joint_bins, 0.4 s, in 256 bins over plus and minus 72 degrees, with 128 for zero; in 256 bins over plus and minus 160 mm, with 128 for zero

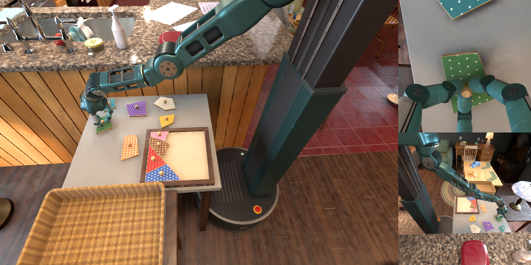R joints 5 45 32 -26 -38 -140, 673 -86 767, 8 -1 -100, -87 49 -8, 9, tips 0 -11 152, 13 7 152, -11 6 152. Torso joints 664. Base. Camera 310 537 1414, -7 -63 -77, -100 9 2

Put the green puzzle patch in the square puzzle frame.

128 128 129 129 127 127 0 128 128 128 128 128 128 128 128 128 156 128 128 128
